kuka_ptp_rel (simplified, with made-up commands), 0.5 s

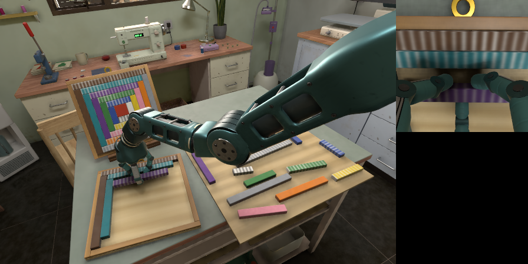R joints -18 36 53 14 -51 158, 603 191 38, 0 0 -100, -82 -57 0, 30, tips 0 -22 152, 19 11 151, -21 12 152. Torso joints 731. Base. Camera 73 330 583, 64 -48 -60, -64 -76 -7

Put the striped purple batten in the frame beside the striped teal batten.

PTP_REL {A1 -0.05, A2 0.73, A3 -3.21, A4 0.82, A5 2.17, A6 -1.38}
GRIP(34.9)
SET_thumb({thumb_x 0.0, thumb_y -9.0, thumb_z 1.6})
SET_index({index_x 8.4, index_y 4.6, index_z 2.2})
SET_middle({middle_x -8.8, middle_y 4.9, middle_z 2.0})
